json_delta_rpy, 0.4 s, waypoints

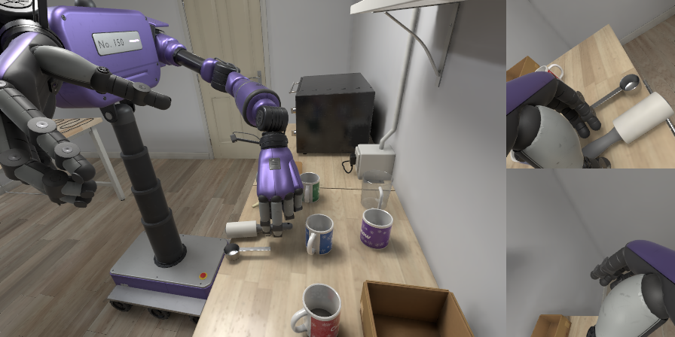R 609 -655 1367, 85 7 -53, -3 -98 -19, 168, tips 26 -19 216, 37 182 218, 7 183 219, -22 184 213, -49 181 180. L 754 -335 921, 0 1 -100, -21 98 1, 54, tips 27 -41 218, 41 -121 219, 11 -121 219, -17 -70 116, -37 -68 105. Camera 891 -961 1482, -24 84 -48, 97 22 -10

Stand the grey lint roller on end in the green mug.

{"right": {"position": {"x": -0.3, "y": 0.4, "z": 0.3}, "rotation": {"roll": 0.0, "pitch": 0.0, "yaw": 0.1}, "thumb": {"thumb_x": -0.1, "thumb_y": 0.0, "thumb_z": 0.0}, "index": {"index_x": 0.0, "index_y": -0.1, "index_z": 0.0}}, "left": {"position": {"x": 0.5, "y": 0.9, "z": -13.5}, "rotation": {"roll": 0.0, "pitch": -0.3, "yaw": 0.4}, "grip": 0.28, "thumb": {"thumb_x": -0.1, "thumb_y": -3.7, "thumb_z": 0.0}, "index": {"index_x": 0.0, "index_y": 2.8, "index_z": 0.0}, "middle": {"middle_x": 0.2, "middle_y": 2.1, "middle_z": 0.0}, "ring": {"ring_x": -1.0, "ring_y": 0.0, "ring_z": 0.0}, "little": {"little_x": 0.0, "little_y": 0.0, "little_z": -1.0}}}
